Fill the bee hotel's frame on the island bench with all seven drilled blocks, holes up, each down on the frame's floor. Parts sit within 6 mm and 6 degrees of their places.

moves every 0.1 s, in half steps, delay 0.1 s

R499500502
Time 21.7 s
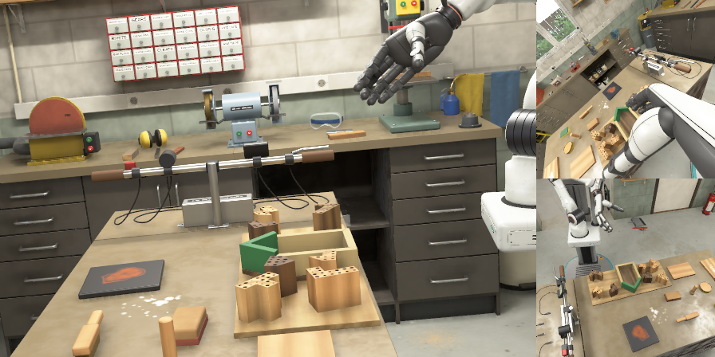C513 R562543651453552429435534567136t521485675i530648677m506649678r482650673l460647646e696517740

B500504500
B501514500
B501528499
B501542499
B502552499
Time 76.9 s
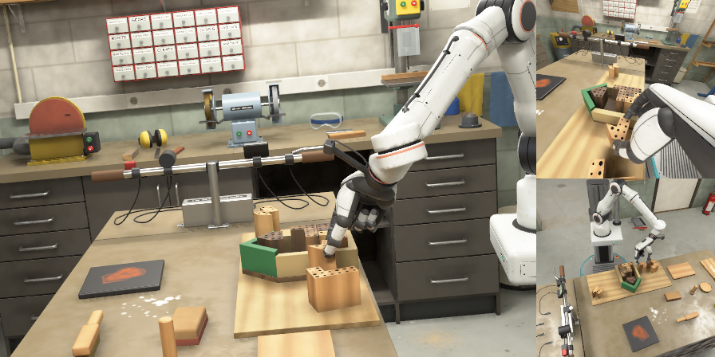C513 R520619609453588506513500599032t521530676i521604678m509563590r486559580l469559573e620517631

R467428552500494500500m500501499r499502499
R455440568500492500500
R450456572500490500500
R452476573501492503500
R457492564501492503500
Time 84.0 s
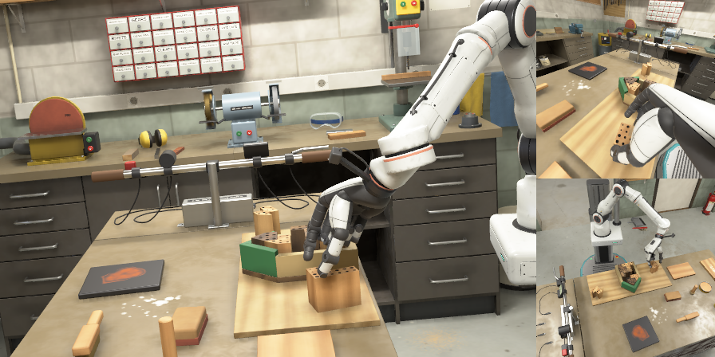C513 R512622586455588489478500597048t521519677i521614678m509562605r486557594l470555584e619520627

R502522501t500509500i500492500
R502514501t500512500i500488500
R501506503t500511500i500489500
Rt501506499i501494499m500500499r500500499l500500499
Rt501516497i502484497m500500496r500501496l500501497
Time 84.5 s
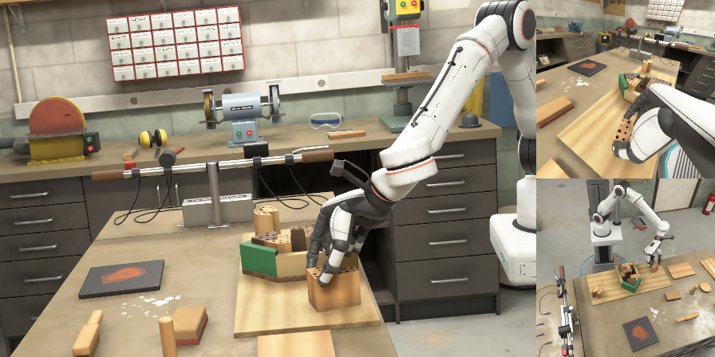C513 R512627586454588489478500597034t521528677i521605678m509562605r486557594l470555584e617521625

Rt502528493i503472493m500499495r500500496l501501496
R501496504t502530492i503471492m500500495r500500496l501501496
R501486517500502500500t503533492i504468492m500500495r500500496l501501497
R497472535500506500500m500500496r500501496l501501497
R494452559500508500500m500500496r500501496l501501497
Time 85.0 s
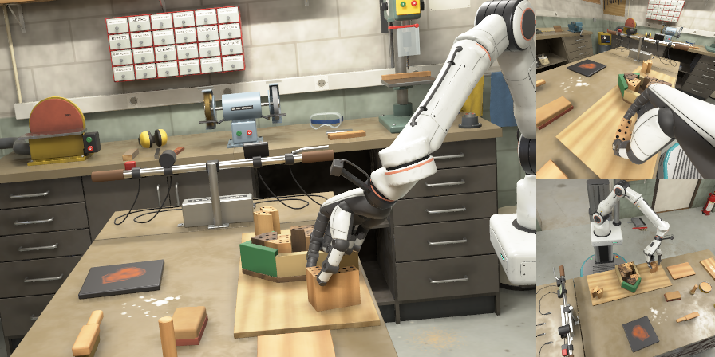C513 R512626588455588490478500598031t521530676i521603678m509562598r486557588l470557579e618521626

R492436577500510500500m500500496r500501496l500501497
R491428587500512500500i505468491m500500496r500501496l500501497
R490430589500514500500m500501496r500501496l500501497
R489440593500516500500
R488448597502516501500m500502498r499502498l500501498
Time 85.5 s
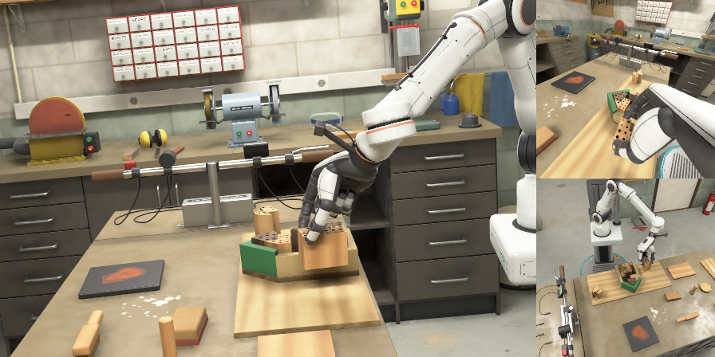C513 R509610607454588493487501599031t521530676i522603678m509562592r486559582l469559574e623514637

R489468595502516501500
R491488587502514501500
R493502569502512501500
R496508547502508501500
R499506523
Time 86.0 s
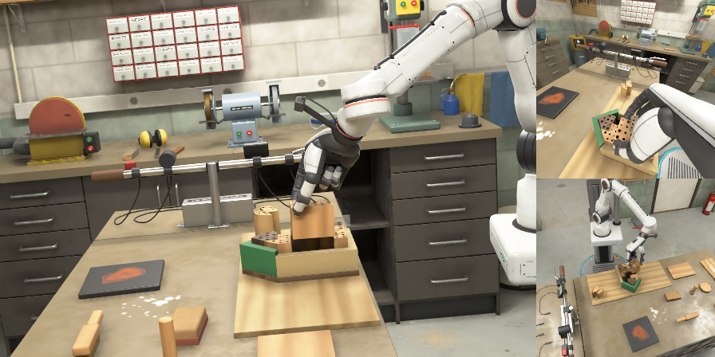C513 R506604631454589499500501600032t521530676i522603678m509564590r486560580l469560572e625511645

hold
hold
hold
hold
hold
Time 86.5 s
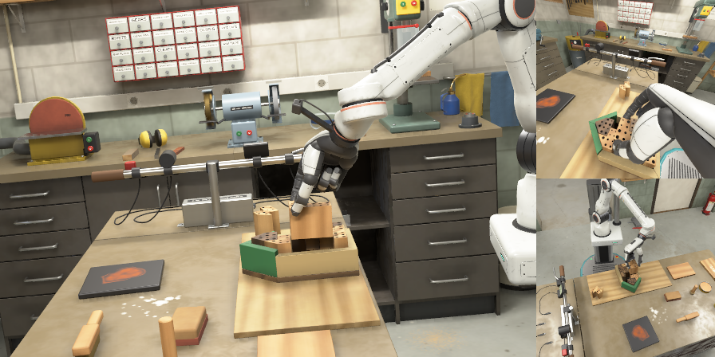C513 R506605634453588501501500600032t521530676i522603678m509564590r486560580l469560572e625512646

hold
R501498503498502499500
R499502502499504496500
R498504499
R500508500499502497500
R501508503
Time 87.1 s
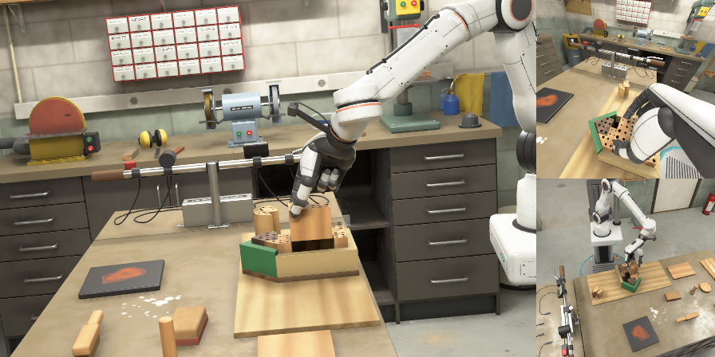C513 R505606634455589501503500600032t521530676i522603678m509564590r486560580l469560572e623512645

R503508505
R503508503500498500500
R503510503
R503510503
R503508505
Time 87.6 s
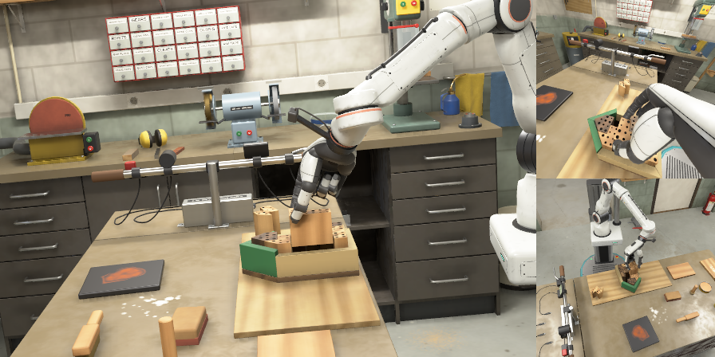C513 R505609634456590501503500600032t521530676i522603678m509564590r486560580l469560572e622513644

R501508504
R501508503t504532492i503468491m500500499r500501499
R504508501
R504508501
R501508503
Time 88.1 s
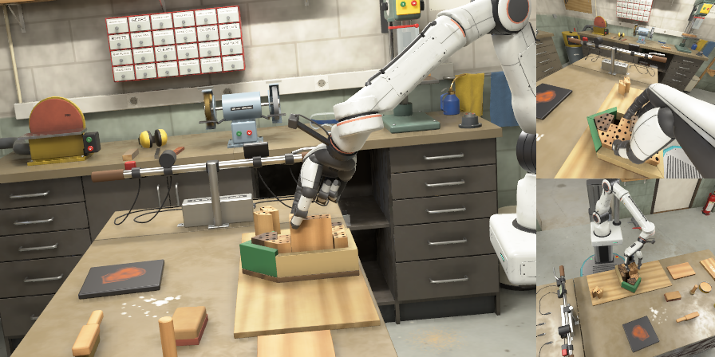C513 R505612634455590501503500600032t522530676i521603678m509564589r486561579l469560572e621513644

R502508501
R504510501
R504510501
R502508501
R502508501
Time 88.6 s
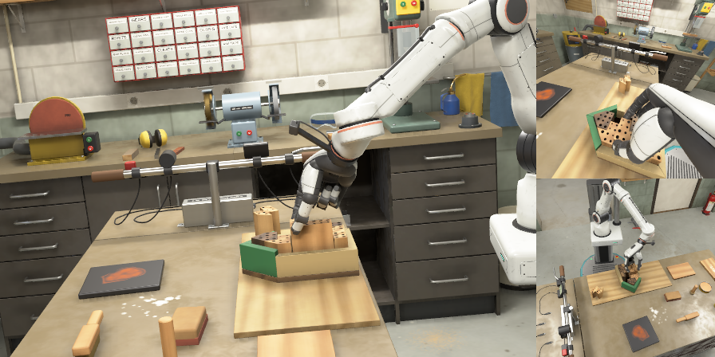C513 R505615634455590501503500600032t521530676i521603678m509564589r486561579l469560572e620514643

R502508501
R504510501
R502510501
R502508501
R502508501
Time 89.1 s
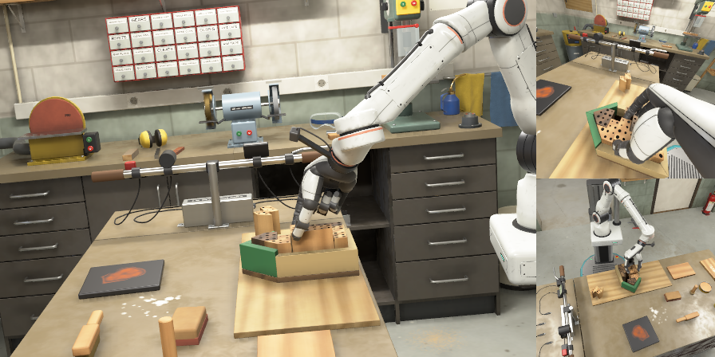C513 R505618634456590501502500600032t521530676i521603678m509564589r486561579l469560572e619514643

R504508501
R504508501
R504508501
R502510501
R501510503
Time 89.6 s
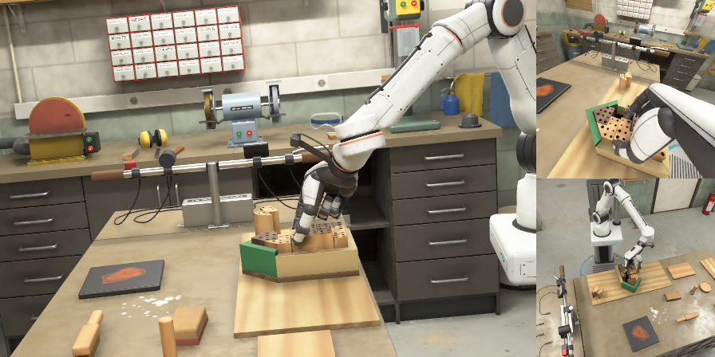C513 R505621634455590501502500600032t521530676i521603678m509564589r486561579l469560572e618515642

R503510503
R504506501
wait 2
Rt505531492i504469492
R501500503t502515497i502485497
R501502503t500499500i499500500
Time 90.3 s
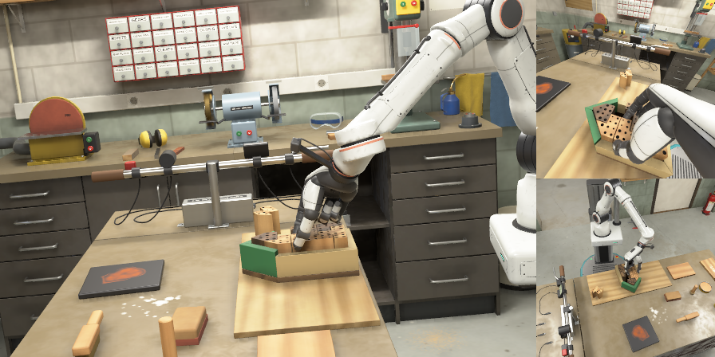C513 R505623634456590501502500600032t521530676i522603678m509564589r486561579l469560572e617516642

Ri500501500
Rt500499500i500501500
Rt500499500i500501500
Rt500497500i500503500
Rt500495500i500505500m500499507r500497504l500499502
